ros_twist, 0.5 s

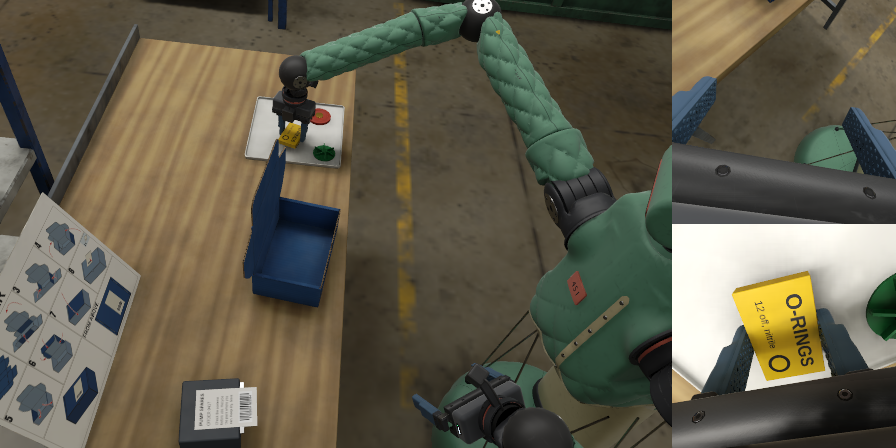R 668 -729 890, 0 0 -100, -84 54 0, 53. L 562 172 1124, 17 -72 -68, -96 -28 5, 110. Base. Camera 917 520 2019, -21 -61 -76, -97 21 10

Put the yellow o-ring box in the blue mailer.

right_twist: {linear: {x: 0.001, y: 0.000, z: 0.056}, angular: {x: 0.00, y: 0.00, z: 0.00}}
right_gripper: {position: 0.049}
left_twist: {linear: {x: 0.000, y: 0.001, z: 0.000}, angular: {x: 0.00, y: 0.00, z: 0.00}}
left_gripper: {position: 0.110}
cmd_vel: {linear: {x: 0.000, y: 0.000}, angular: {z: 0.000}}
